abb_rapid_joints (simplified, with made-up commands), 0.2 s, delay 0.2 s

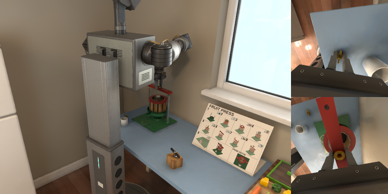R joints 93 -8 -114 81 -67 6 -79, 492 31 1042, 0 -1 -100, 98 -20 0, 34. L joints 43 38 -124 111 -32 -54 24, 177 253 774, 0 0 -100, 85 -52 0, 17. Torso joints 925. Base. Camera -875 -874 1667, 73 55 -40, 61 -80 1
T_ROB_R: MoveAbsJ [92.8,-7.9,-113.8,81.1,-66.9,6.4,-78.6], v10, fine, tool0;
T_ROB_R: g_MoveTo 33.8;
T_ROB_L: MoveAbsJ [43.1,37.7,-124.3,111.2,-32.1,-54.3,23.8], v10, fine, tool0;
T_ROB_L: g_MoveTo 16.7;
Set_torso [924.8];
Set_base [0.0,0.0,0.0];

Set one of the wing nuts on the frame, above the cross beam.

T_ROB_R: MoveAbsJ [91.0,-8.3,-115.0,79.4,-65.8,5.5,-79.7], v50, fine, tool0;
T_ROB_R: g_MoveTo 0.0;
T_ROB_L: MoveAbsJ [43.1,37.7,-124.3,111.1,-32.2,-54.1,23.8], v10, fine, tool0;
T_ROB_L: g_MoveTo 0.0;
Set_base [0.1,0.0,0.0];
